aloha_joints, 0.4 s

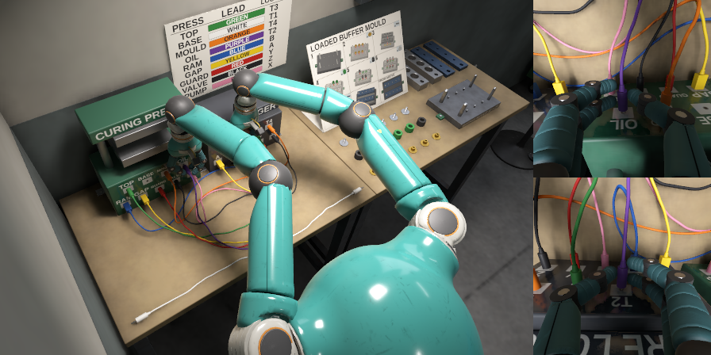R joints 127 39 -80 54 99 -93 -52, 653 -77 100, 2 2 -100, -10 99 2, 11, tips 0 -15 144, 12 14 146, -12 13 146. L joints 146 -9 124 60 73 88 66, 649 111 102, 4 0 -100, 11 99 1, 12, tips 0 15 144, 12 -14 146, -12 -14 146. Torso joints 342. Base. Camera -78 385 1025, 50 -38 -78, -56 -83 5
[2.550, -0.155, 2.162, 1.054, 1.281, 1.528, 1.151, 0.10, 0.000, 0.015, 0.144, 0.012, -0.014, 0.146, -0.012, -0.014, 0.146, 2.216, 0.678, -1.394, 0.950, 1.735, -1.625, -0.908, 0.09, 0.000, -0.015, 0.144, 0.012, 0.014, 0.146, -0.012, 0.013, 0.146, 0.342, 0.000, 0.000, 0.000]

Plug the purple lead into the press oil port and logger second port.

[2.549, -0.155, 2.162, 1.052, 1.280, 1.528, 1.151, 0.08, 0.000, 0.013, 0.145, 0.012, -0.012, 0.146, -0.012, -0.011, 0.146, 2.217, 0.676, -1.393, 0.946, 1.736, -1.626, -0.911, 0.08, 0.000, -0.017, 0.145, 0.012, 0.011, 0.147, -0.012, 0.010, 0.147, 0.342, 0.000, 0.000, 0.000]
